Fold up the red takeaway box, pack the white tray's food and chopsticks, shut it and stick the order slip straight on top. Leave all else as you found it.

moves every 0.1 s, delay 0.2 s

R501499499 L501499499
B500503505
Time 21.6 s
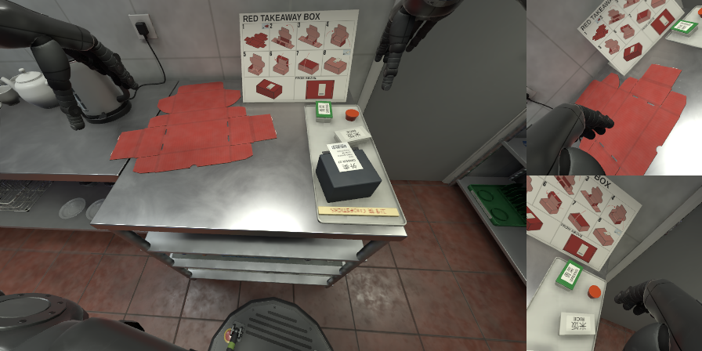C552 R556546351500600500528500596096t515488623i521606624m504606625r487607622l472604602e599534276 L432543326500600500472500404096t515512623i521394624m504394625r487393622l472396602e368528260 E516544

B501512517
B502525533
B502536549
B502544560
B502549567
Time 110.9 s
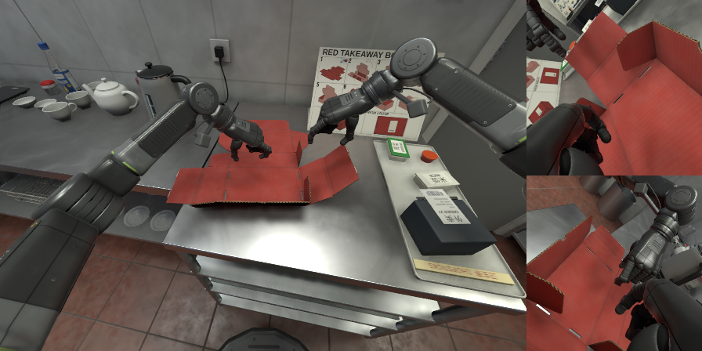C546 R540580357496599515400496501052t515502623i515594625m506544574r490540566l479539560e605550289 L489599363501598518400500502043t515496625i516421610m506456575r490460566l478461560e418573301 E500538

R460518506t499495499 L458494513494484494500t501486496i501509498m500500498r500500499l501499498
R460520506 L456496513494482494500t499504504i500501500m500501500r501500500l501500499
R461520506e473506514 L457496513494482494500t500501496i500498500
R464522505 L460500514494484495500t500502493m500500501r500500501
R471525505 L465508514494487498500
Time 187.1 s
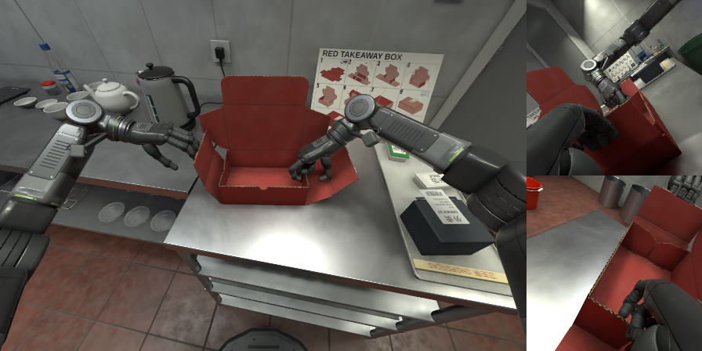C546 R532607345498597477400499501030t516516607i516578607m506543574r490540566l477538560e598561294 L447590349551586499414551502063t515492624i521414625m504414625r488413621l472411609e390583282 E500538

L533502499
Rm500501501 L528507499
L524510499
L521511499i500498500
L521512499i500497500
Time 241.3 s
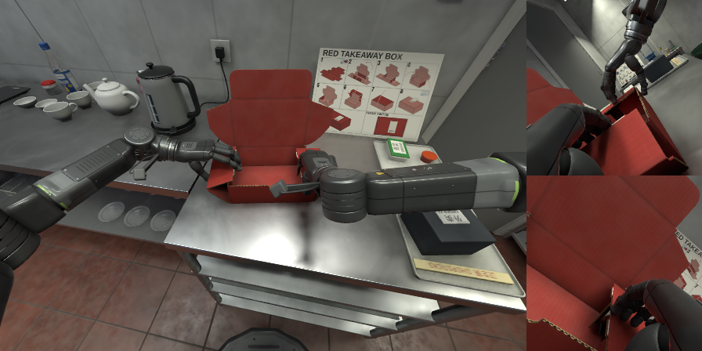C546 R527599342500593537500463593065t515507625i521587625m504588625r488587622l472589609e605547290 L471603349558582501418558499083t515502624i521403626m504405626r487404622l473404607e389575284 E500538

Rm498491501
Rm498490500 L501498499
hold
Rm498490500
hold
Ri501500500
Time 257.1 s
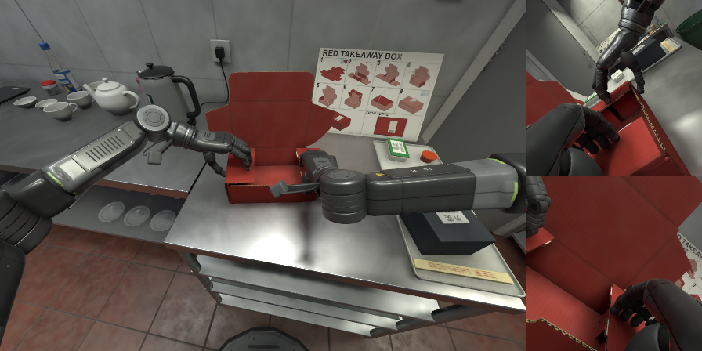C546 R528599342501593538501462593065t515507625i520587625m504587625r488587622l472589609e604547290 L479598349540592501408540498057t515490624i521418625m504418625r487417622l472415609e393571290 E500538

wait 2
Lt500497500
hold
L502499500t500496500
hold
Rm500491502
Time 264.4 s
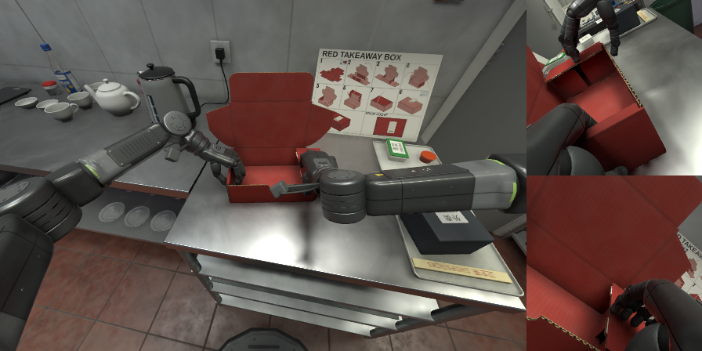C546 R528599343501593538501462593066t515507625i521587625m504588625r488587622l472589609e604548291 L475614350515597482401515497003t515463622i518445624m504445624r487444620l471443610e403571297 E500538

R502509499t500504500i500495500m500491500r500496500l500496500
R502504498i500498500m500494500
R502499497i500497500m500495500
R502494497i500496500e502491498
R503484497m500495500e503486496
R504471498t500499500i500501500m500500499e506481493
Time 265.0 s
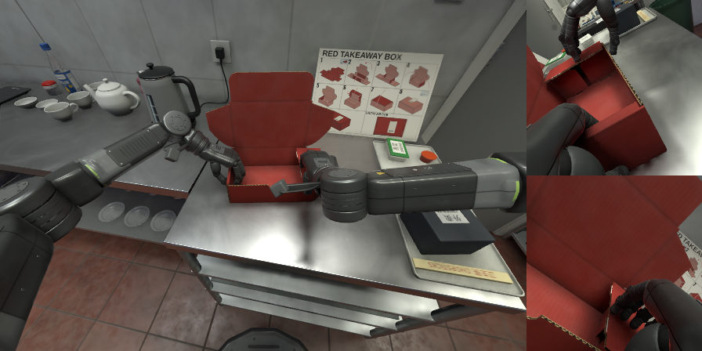C546 R528599342501593536501464593062t515511625i521587626m504588626r488583622l472585609e605547290 L475614350515597483401515497003t516463622i520445624m504445624r488444621l472443609e403571297 E500538

R507466498499497500500t500505500i500499500m500499500e512483487 L500511498
R510471501500490501500t500511499i500496500m500497500e524488477
R513481504501481502500t500499500i500501500m500500501e535497466
R516490507501471502500t500496500i500499500m500499500e540506457
R517496508501466502500e538509455
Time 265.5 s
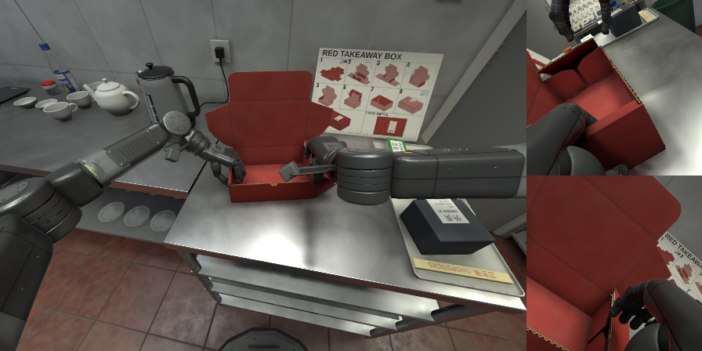C546 R530587340498594534496466594053t515515625i521583626m504583625r488583622l472585609e610540284 L475614350516597483401515496003t517462622i520444625m504444624r488444621l472443609e403571296 E500538

R517499508502467502500e527503462
R514499508502470503500e518495472
R511499507502475503500e508489483 Le503502501
R510499507501480502500e504492491 Le503502502
R509498507501484502500e502499497
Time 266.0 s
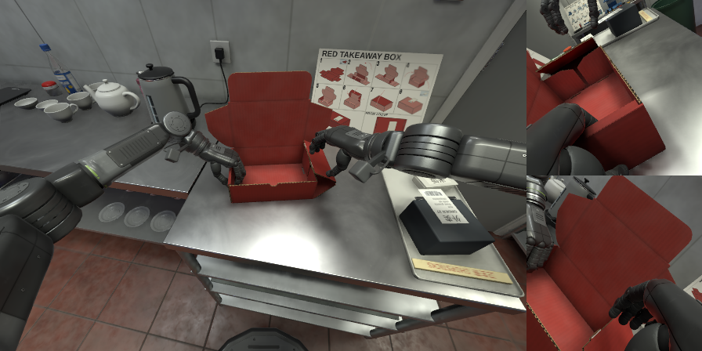C546 R537584344479593530451463579055t515512625i521582626m504582625r488583622l472585609e624541266 L475615350516597483401515496003t517462622i520444624m504444624r488444621l472443609e402571296 E500538

R508500506501485501500e502512500
R507500506501484501500e503521501
R508500506501480501500e500532507
R511499507501475502500
R512500508501471502500
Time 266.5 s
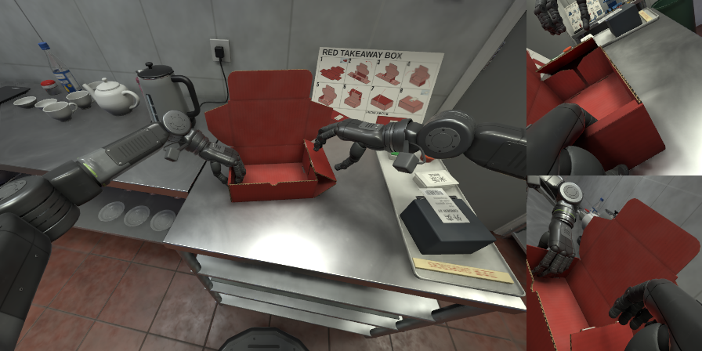C546 R541584346468592524431460561055t515512625i521582626m504582625r488583622l472585609e625542264 L475614350516597483401515496003t517462622i520444625m504444624r488444621l472443609e402570296 E500538

R513498510502467503500
R513500510502465503500
R513505509502468503500
R509509507502475502500e472515531
R505508504501486501500
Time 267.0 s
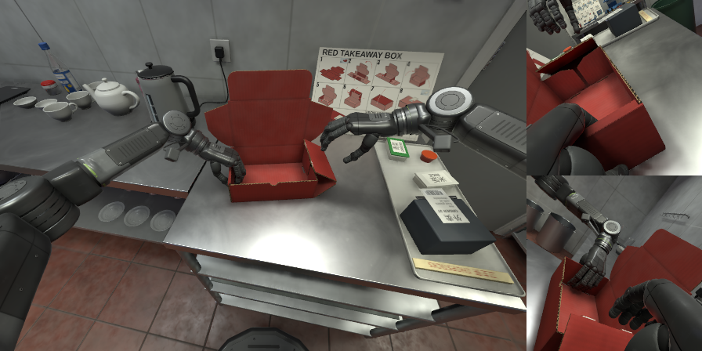C546 R546583349458590509413457525055t515512625i521582626m504582625r488583622l472585609e619555275 L475614350516597483401515496003t517462622i520444625m504444624r488444621l472443609e402570296 E500538

hold
hold
hold
hold
hold
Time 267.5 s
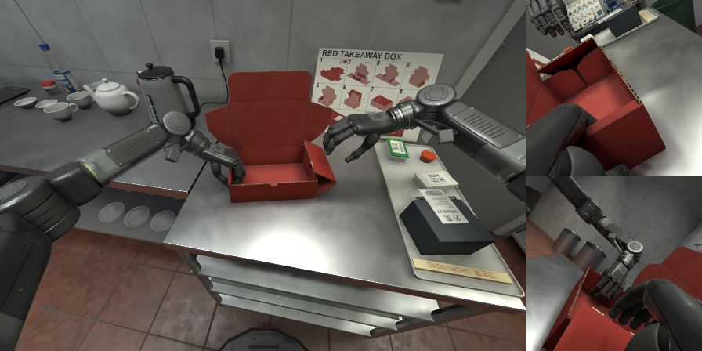C546 R550586351454589498411454498055t515512625i521582626m504582625r488583622l472585609e612559283 L475614350516597483401515496003t517462622i520444625m504444624r488444621l472443609e402570296 E500538

R500500501
hold
R500500501
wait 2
R499501501500499501500
R497511504500498505500e493514505
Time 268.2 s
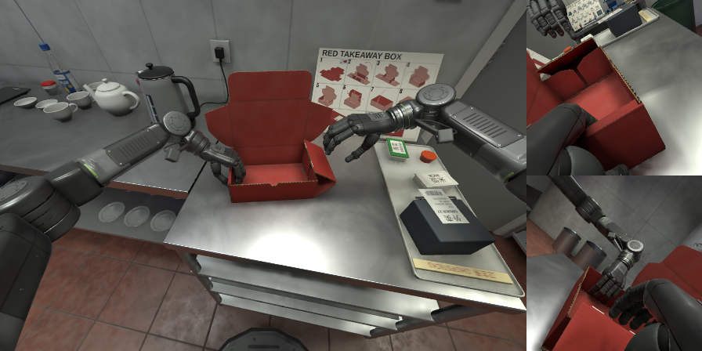C546 R550586352454589498411454498055t515512625i521582626m504582625r488583622l472585609e612559283 L475614350516597483401515496003t517462622i520444625m504444624r488444621l472443609e402570296 E500538

R494522507499497509500e486528508
R492526507499497511500e483533508
R491523505499498510500e484529506
R490517502500499507500e488523503
R489514500500500505500e492518501
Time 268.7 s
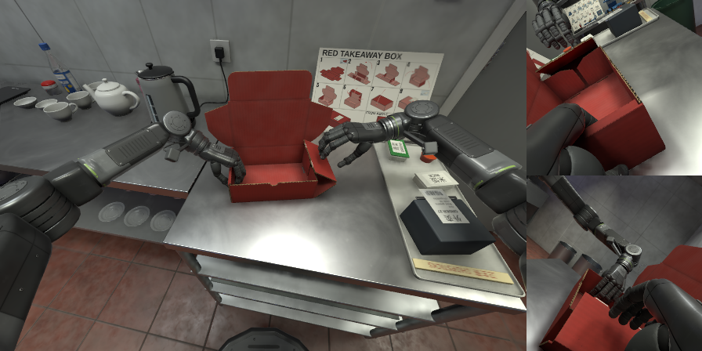C546 R548593354445584496416445496055t515512625i521582626m504582625r488583622l472585609e607568286 L475614350516597483401515496003t517462622i520444625m504444624r488444621l472443609e402570296 E500538

R488510499500500503500e495514500
R488509499e495511500
R486504499500500498500m500501500e496506501
R485501498500500494500e498501501
R484497498501500490500
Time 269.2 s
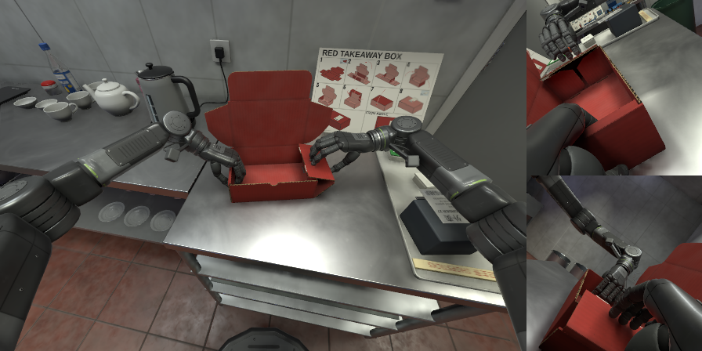C546 R542600354439579495421439495055t515512625i521582626m504582625r488583622l472585609e603577287 L475614350516597483401515496003t517462622i520444625m504444624r488444621l472443609e402570296 E500538

R484495499501500488500
R484494499501500488500
R483495499501500489500
R483496499501500491500
R484497499501500493500
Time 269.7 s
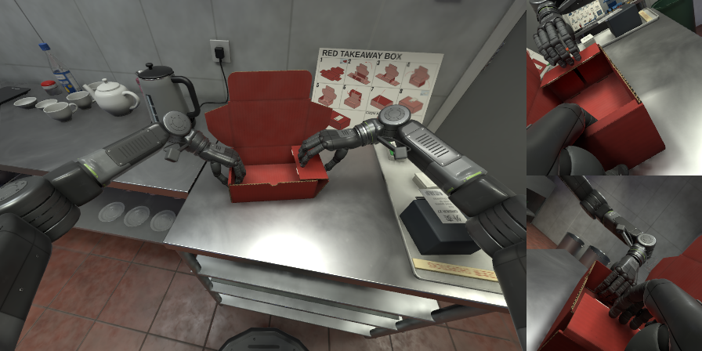C546 R535599354452587495413451495057t515511625i521582626m504583625r488583622l472585609e602574288 L475614350516597483401515496003t517462622i520444625m504444624r488444621l472443609e402570296 E500538

R489498499
R495499499500500498500t500502500
Rt500503500
hold
R500499500t500504499
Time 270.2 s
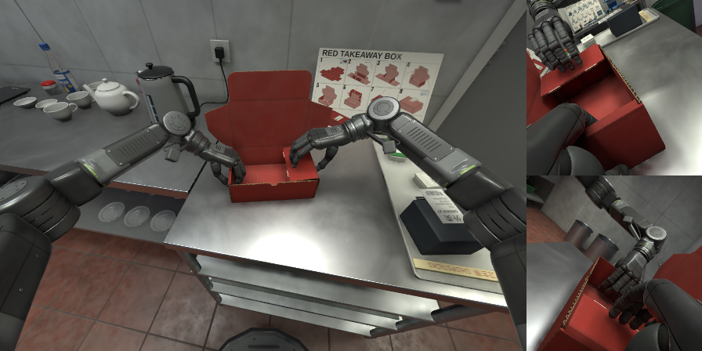C546 R530599353461592496408461494058t515510625i521582626m504583625r488583622l472585609e600571290 L475614350516597483401516496003t517462622i520444625m504444624r488444621l472443609e402570296 E500538

R499502500t500501500i500495500m500495500r500495500l500495500
R499509500500499498500t500499500
R499515500501499494500i500495500m500495500r500495500l500495500
R499517500501500491500i500494500m500495500r500495500l500495500
R500517500501500489500t500501500i500499500m500495500r500495500l500495500
R500517500501500487500m500495500r500495500l500495500e497492504
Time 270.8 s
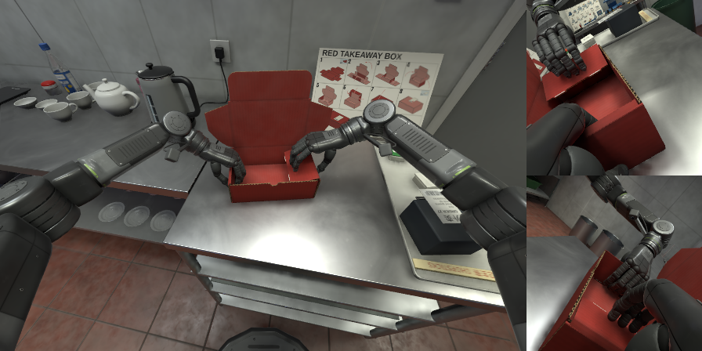C546 R530602353465593496407464493054t515509624i521577626m504578625r488578622l472580609e600572291 L475614350516597483401515496003t517462622i520444625m504444624r488444621l472443609e402570296 E500538

R501517500501500488500m500498500r500495500l500495500e497492504
R502516500501500492500t500508500i500493499r500495500l500496500
R504514500500500495500i500493499l500497500
R504511500500500496500t500508499i500493499m500498499r500499500l500497500
R503506500t500507499i500494499m500496499r500498500l500496500
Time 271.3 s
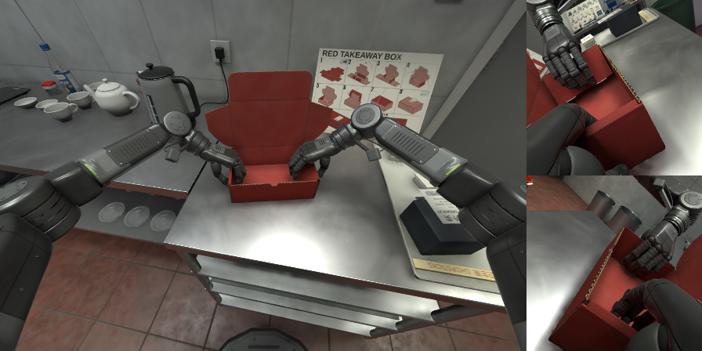C546 R531611353482598498402482493047t515511624i521574626m504573625r488571622l472572609e598570292 L475615350516597483401515496003t517462622i520444625m504444624r488444621l472443609e403570296 E500538

R503503500t500507499i500494499m500495499l500496500
R503501500t500507499i500494499m500496500l500496500
R503500500t501507499i500494499m500496500r500498499l500497500
R503500500t501507499i500493499m500496500l500497500
Rt501507499i500493499m500496500l500497500
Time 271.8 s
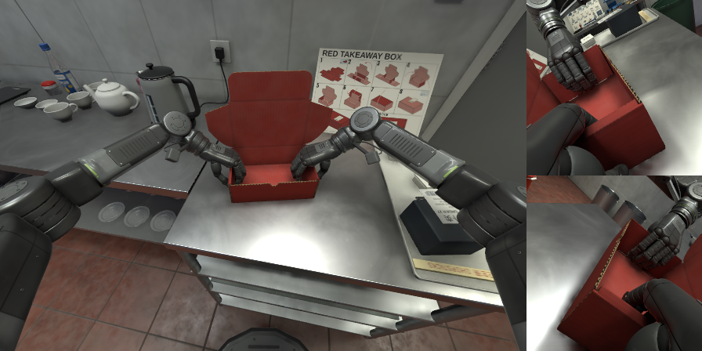C546 R532614353486599498401485493027t515525623i521565624m504567624r488568622l472566609e598570292 L475615350516597483401515496003t517462622i520444625m504444624r488444621l472443609e403570296 E500538

R502499500t500508499i500493499m500496500l500496500
R502499500t500509498i500492498m500495499l500496500
R502499500t500510498i499491498m500495499l500496500
Rt501510497i499491498m500496499r500499500l500497500
R501499500t501511497i499490497m500496499l500497500
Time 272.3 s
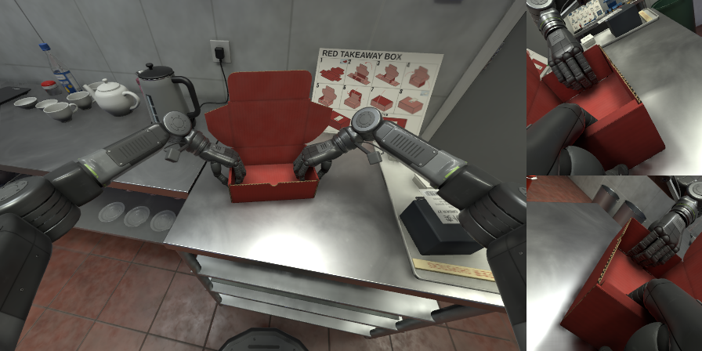C546 R534614354486599498401485493014t516532622i521559624m504561624r488566621l472560609e599570292 L475615350516597483401515496003t517462622i520444625m504444624r488444621l472443609e402570296 E500538

R501499500t501513496i500489497m500496499
R501499500t501514496i500489497m500496500r500499500
R501499500t502515495i500488496m500495499l501498499
Rt502517495i499487496m500494499r500499500l501497499
Rt502518494i499486495r500499500
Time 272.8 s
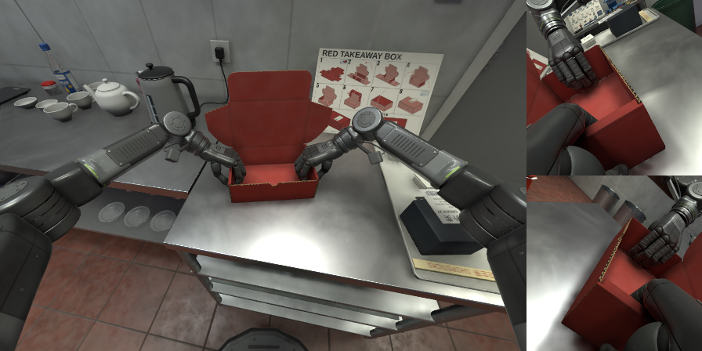C546 R534614354486599498401485493008t515534622i521556625m504557624r488565621l472558610e599570292 L475615350516597483401516496003t517462622i520444625m504444624r488444621l472443609e402570296 E500538

Rt502519493i498486495m501494498r500498500l501499500
Rt502521492i498485494m501493498l501499500
Rt502522491i499484493r500498500
Rt503524490i500483493m500492497r500498500l500498499
Rt503525489i499482492m500492496
